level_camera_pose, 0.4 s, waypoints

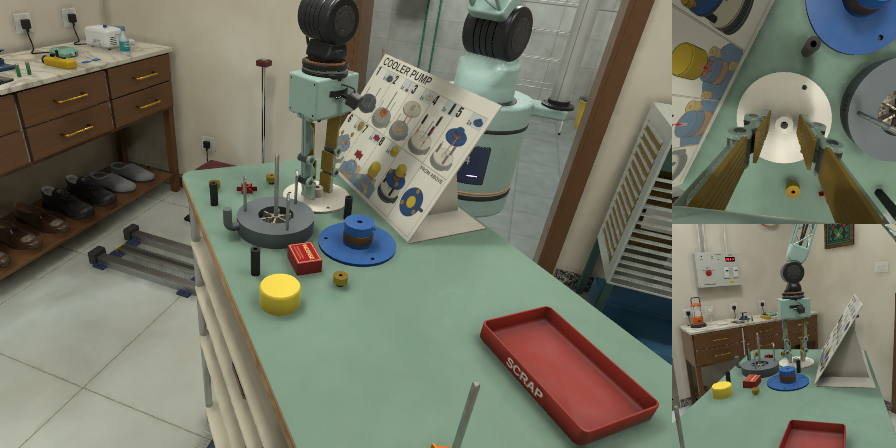R -4 465 963, 0 100 0, -68 0 -74, 43. Camera 499, 4 50 86, 100 -8 0
R499616491500600500432500426043

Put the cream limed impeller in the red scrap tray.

R499612491500600500432500426042
